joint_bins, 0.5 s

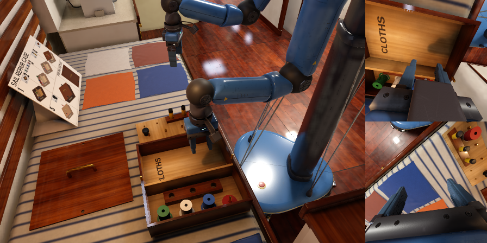R joints -26 26 86 0 -112 26, 531 3 937, 0 0 -100, 0 100 0, 94. L joints 33 -2 108 -1 -105 -98, 362 401 847, 0 1 -100, -90 -43 0, 45. Torso joints 721. Base. Camera 271 922 1484, 19 -69 -70, -98 -21 -7

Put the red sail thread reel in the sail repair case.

128 128 128 128 128 128 255 70 123 132 128 129 186 123 128 128 128 128
